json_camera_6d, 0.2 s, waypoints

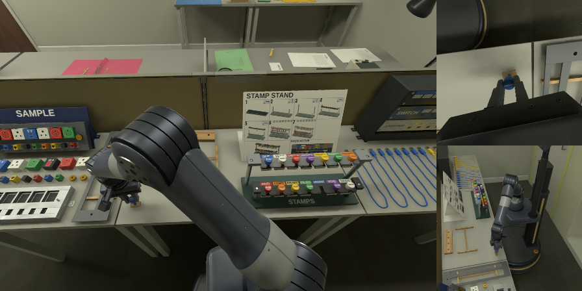R -312 193 704, 0 64 77, -98 16 -14, 22. Head -3 50. Camera 717, 0 -64 -77
{"arm": {"position": [-0.312, 0.193, 0.704], "rotation": [0.213, 0.750, -0.626, -0.977, 0.164, -0.136], "gripper": 0.022}, "head": [-0.051, 0.871]}

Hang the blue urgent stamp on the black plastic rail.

{"arm": {"position": [-0.273, 0.175, 0.681], "rotation": [0.212, 0.751, -0.625, -0.977, 0.163, -0.136], "gripper": 0.000}, "head": [-0.054, 0.872]}
